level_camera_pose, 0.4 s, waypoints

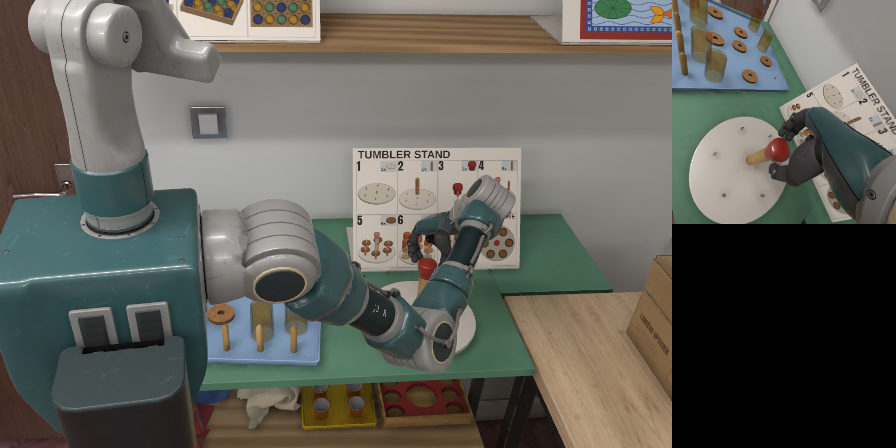R 222 798 1038, 1 100 -1, -69 1 73, 45, tips 15 17 124, 24 76 125, 6 77 126, -10 40 66, -22 39 60. Base. Camera 1867, 2 56 83, 100 -4 0
R556700510501600499431501573045t500500500i500500500m500500500r500500500l500500500 B500500500

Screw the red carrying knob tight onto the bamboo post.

R555700509501600499432501573030t500507500i500495500m500494500l501500499
